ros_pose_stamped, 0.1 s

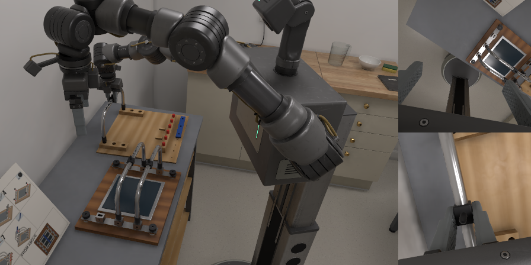R 547 -680 178, -7 -19 -98, -95 32 0, 22. L 594 98 594, 0 0 -100, 0 -100 0, 110. Base. Camera 502 821 1054, -21 -79 -58, -98 21 7
right_pose: {position: {x: 0.5472, y: -0.6796, z: 0.1784}, orientation: {x: 0.579, y: -0.809, z: 0.060, w: 0.085}}
right_gripper: {position: 0.0216}
left_pose: {position: {x: 0.5943, y: 0.0980, z: 0.5937}, orientation: {x: -1.000, y: 0.000, z: 0.000, w: 0.000}}
left_gripper: {position: 0.1100}
base: {forward: 0.0000, left: 0.0000, turn_left: 0.000}

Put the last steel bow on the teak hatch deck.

right_pose: {position: {x: 0.5460, y: -0.6794, z: 0.1801}, orientation: {x: 0.579, y: -0.809, z: 0.060, w: 0.085}}
right_gripper: {position: 0.0000}
left_pose: {position: {x: 0.5940, y: 0.0980, z: 0.5938}, orientation: {x: -1.000, y: 0.000, z: 0.000, w: 0.000}}
